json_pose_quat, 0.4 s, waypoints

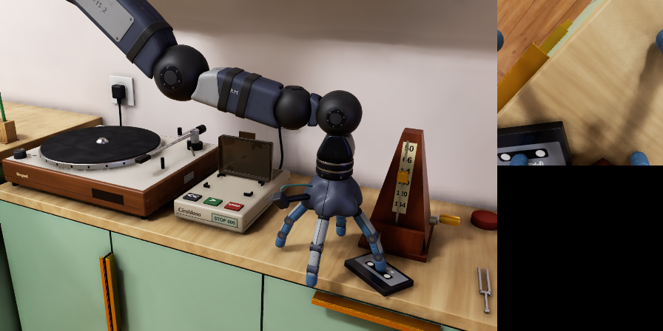R 504 77 21, 1 0 -100, 0 100 0, 150, tips 0 -89 145, 88 0 145, 0 89 145, -91 0 144. Base. Camera 678 -626 460, -40 84 -36, 90 43 1
{"arm": {"position": [0.504, 0.077, 0.021], "rotation": [0.003, 0.000, 1.000, 0.000], "gripper": 0.150, "thumb": [0.000, -0.089, 0.145], "index": [0.088, 0.000, 0.145], "middle": [0.000, 0.089, 0.145], "ring": [-0.091, 0.000, 0.144]}, "base": [0.000, 0.000, 0.000]}

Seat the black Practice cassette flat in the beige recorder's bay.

{"arm": {"position": [0.455, 0.081, 0.020], "rotation": [0.001, 0.000, 1.000, 0.000], "index": [0.089, 0.000, 0.145], "middle": [0.000, 0.089, 0.146], "ring": [-0.088, 0.000, 0.146]}}
